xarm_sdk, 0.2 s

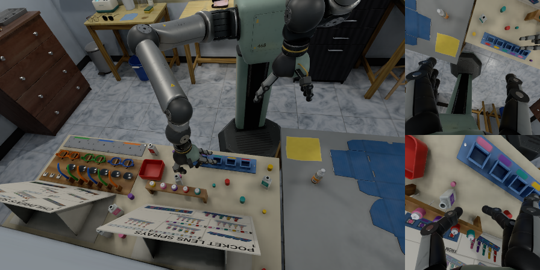R 559 -409 863, 0 0 -100, -35 94 0, 36, tips 0 -28 145, 23 97 134, 0 26 146, -23 97 134. L 479 -80 1117, 0 0 -100, 0 -100 0, 126, tips 0 76 145, 23 -74 147, 0 -74 147, -23 -74 147. Base. Camera 932 -302 1557, -61 -6 -79, 6 99 -12
right.set_servo_cartesian([558.8, -409.0, 863.0, -179.9, -0.1, -159.7])
right.set_gripper_position(246)
right.move_thumb(0.0, -28.2, 144.8)
right.move_index(23.0, 97.2, 133.8)
right.move_middle(0.0, 26.0, 146.2)
right.move_ring(-23.0, 97.2, 133.8)
left.set_servo_cartesian([479.0, -80.3, 1116.8, -179.9, 0.1, 0.0])
left.set_gripper_position(850)
left.move_thumb(0.0, 75.7, 144.9)
left.move_index(23.0, -74.0, 146.6)
left.move_middle(0.0, -74.0, 146.6)
left.move_ring(-23.0, -74.0, 146.6)
base.move(0.0, 0.0, 0.0)

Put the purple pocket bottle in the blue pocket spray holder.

right.set_servo_cartesian([561.7, -417.4, 864.8, -179.9, -0.1, -161.7])
right.set_gripper_position(207)
right.move_thumb(0.0, -25.2, 144.3)
right.move_index(23.0, 101.7, 129.4)
right.move_middle(0.0, 22.5, 145.7)
right.move_ring(-23.0, 101.8, 129.4)
left.set_servo_cartesian([479.3, -80.3, 1116.7, -179.9, 0.1, 0.0])
